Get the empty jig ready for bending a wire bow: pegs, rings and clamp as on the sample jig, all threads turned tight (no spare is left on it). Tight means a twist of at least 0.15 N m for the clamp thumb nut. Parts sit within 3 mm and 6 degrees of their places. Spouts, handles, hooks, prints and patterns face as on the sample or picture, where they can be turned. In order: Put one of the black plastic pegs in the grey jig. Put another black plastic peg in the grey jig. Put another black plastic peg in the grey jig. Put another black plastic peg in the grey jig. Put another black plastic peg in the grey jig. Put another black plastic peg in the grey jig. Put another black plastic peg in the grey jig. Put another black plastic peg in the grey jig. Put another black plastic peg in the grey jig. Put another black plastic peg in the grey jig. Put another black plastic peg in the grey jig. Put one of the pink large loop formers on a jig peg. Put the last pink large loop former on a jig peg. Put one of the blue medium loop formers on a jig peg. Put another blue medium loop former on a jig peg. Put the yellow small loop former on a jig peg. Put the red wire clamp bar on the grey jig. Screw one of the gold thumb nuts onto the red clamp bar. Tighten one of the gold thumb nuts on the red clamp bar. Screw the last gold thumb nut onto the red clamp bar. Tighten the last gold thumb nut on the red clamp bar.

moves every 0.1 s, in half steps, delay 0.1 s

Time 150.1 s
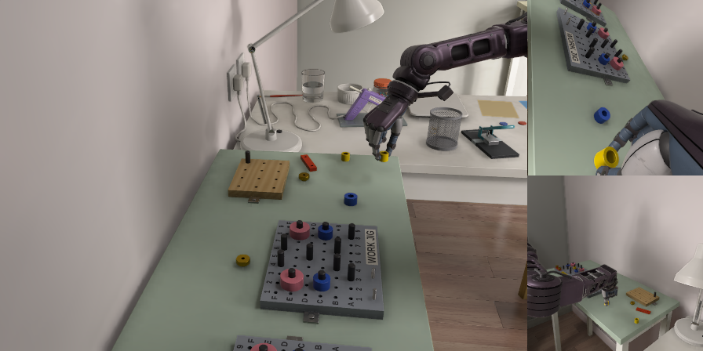C528 R557616486500600501417501444006t513526604i513554605m506537555r492534550l482533544e639563514

R439500401r500501498
R439500401m500501499l500501499
R438500401t501508498r500501499e391508501
R438500403i501491498e388506492
R440498403t501510497i501490497e387506484
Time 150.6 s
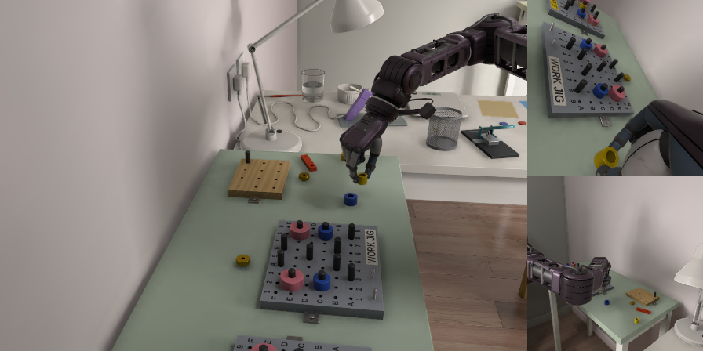C528 R542616461500600501417501444007t513526604i513554605m506538553r492535548l482535543e613565515

R439500401i502489497r499501499e386510474
R440500403t501511497e384508462
R439500401e390504457
R440500403
R442498404
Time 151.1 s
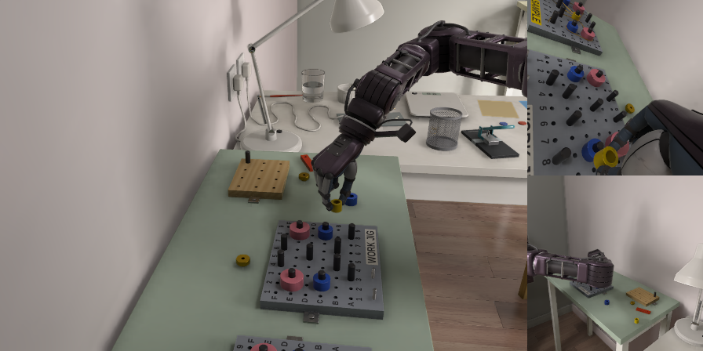C528 R526617437501600500417501444006t513527604i513553605m506538553r491536547l482535543e584567505

R442500408
R454508423
R472518451
R487518475
hold
